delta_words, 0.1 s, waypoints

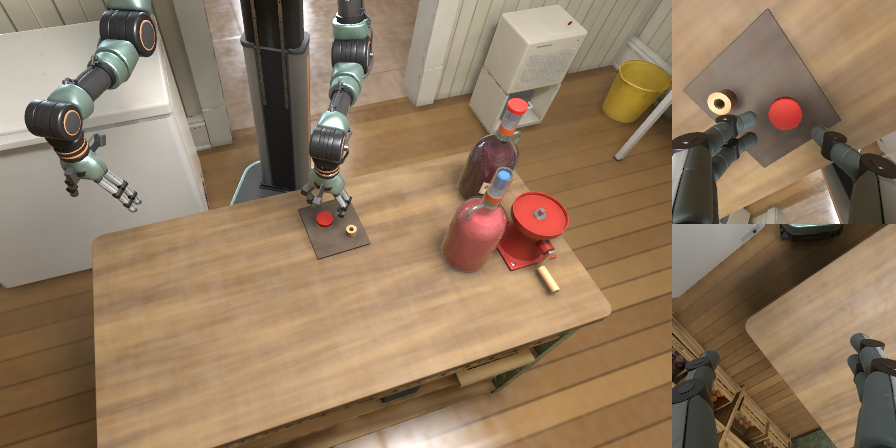R -503 836 636, 0 100 0, 98 0 -20, 126, tips 0 -75 146, 12 74 147, -12 74 147. L 7 954 709, 0 100 1, -94 0 34, 54, tips 0 36 145, 12 -35 147, -12 -35 146. Base. Camera 1824, 3 82 57, 100 -4 0

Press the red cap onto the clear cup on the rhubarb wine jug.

R right 1 tipaway 0i500500500m500500500 L left 5 down 4 tipaway 0 close 1t500499500i500500500m500500500 B500501500
